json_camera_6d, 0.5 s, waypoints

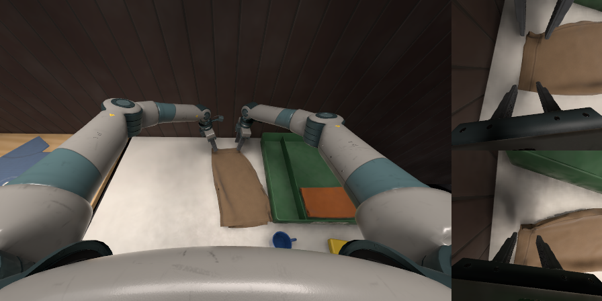R 75 -36 934, -18 62 77, 10 79 -61, 52. L -72 -27 929, 17 59 79, 35 71 -61, 52. Base. Head 0 54. Camera 814, 0 -58 -82
{"right": {"position": [0.075, -0.036, 0.934], "rotation": [0.979, 0.031, 0.202, 0.101, 0.787, -0.608], "gripper": 0.052}, "left": {"position": [-0.072, -0.027, 0.929], "rotation": [0.920, -0.381, 0.089, 0.353, 0.712, -0.607], "gripper": 0.052}, "base": [0.000, 0.000, 0.000], "head": [-0.001, 0.950]}

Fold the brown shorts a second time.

{"right": {"position": [0.070, -0.020, 0.951], "rotation": [0.982, 0.104, 0.158, 0.024, 0.759, -0.651], "gripper": 0.052}, "left": {"position": [-0.068, -0.018, 0.948], "rotation": [0.987, -0.104, -0.120, 0.002, 0.763, -0.646], "gripper": 0.052}, "base": [0.000, 0.000, 0.000], "head": [-0.001, 0.950]}
